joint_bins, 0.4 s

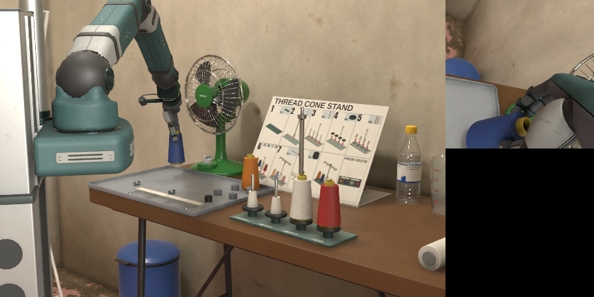R joints -69 56 73 12 -17, 310 674 881, 18 -1 -98, 13 99 1, 35, tips 15 21 124, 24 71 125, 6 71 125. Torso joints 643. Base. Camera 114 -1384 1233, 17 97 -19, 99 -17 0

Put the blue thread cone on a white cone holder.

147 88 196 101 128 55 128 128 128 128 128 128 128 128 128 128 128 128 128
